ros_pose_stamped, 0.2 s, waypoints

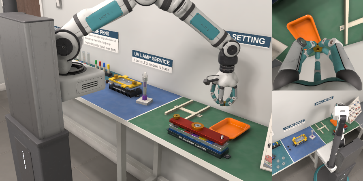R 589 -400 132, 10 2 -100, 96 25 10, 25, tips 0 -18 145, 17 -6 145, 13 17 146, -13 17 146, -19 -7 145. Base. Camera -470 -944 633, 64 67 -37, 72 -69 1
pose: {position: {x: 0.5885, y: -0.4000, z: 0.1323}, orientation: {x: 0.610, y: 0.790, z: 0.039, w: 0.031}}
gripper: {position: 0.0250}
thumb: {thumb_x: 0.0000, thumb_y: -0.0182, thumb_z: 0.1446}
index: {index_x: 0.0174, index_y: -0.0063, index_z: 0.1446}
middle: {middle_x: 0.0131, middle_y: 0.0167, middle_z: 0.1456}
ring: {ring_x: -0.0134, ring_y: 0.0175, ring_z: 0.1456}
little: {little_x: -0.0192, little_y: -0.0069, little_z: 0.1452}
base: {forward: 0.0000, left: 0.0000, turn_left: 0.000}

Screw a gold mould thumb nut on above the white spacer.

pose: {position: {x: 0.5516, y: -0.4227, z: 0.1320}, orientation: {x: 0.460, y: 0.887, z: 0.035, w: 0.019}}
gripper: {position: 0.0105}
thumb: {thumb_x: 0.0000, thumb_y: -0.0115, thumb_z: 0.1410}
index: {index_x: 0.0068, index_y: -0.0016, index_z: 0.1381}
middle: {middle_x: 0.0041, middle_y: 0.0060, middle_z: 0.1384}
ring: {ring_x: -0.0046, ring_y: 0.0063, ring_z: 0.1383}
little: {little_x: -0.0081, little_y: -0.0012, little_z: 0.1392}
base: {forward: 0.0000, left: 0.0009, turn_left: 0.000}
